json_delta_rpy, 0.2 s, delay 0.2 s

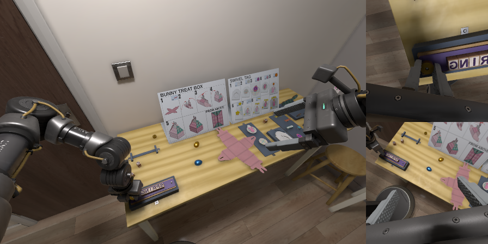R 407 -215 445, 36 50 -79, 90 -42 15, 110. L 336 236 59, 0 0 -100, 3 -100 0, 22. Base. Camera 131 6 723, 71 5 -70, 7 -100 0

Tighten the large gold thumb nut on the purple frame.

{"left": {"position": {"x": 0.1, "y": 0.3, "z": -0.1}, "rotation": {"roll": 0.0, "pitch": 0.0, "yaw": -23.8}, "grip": 0.11}}
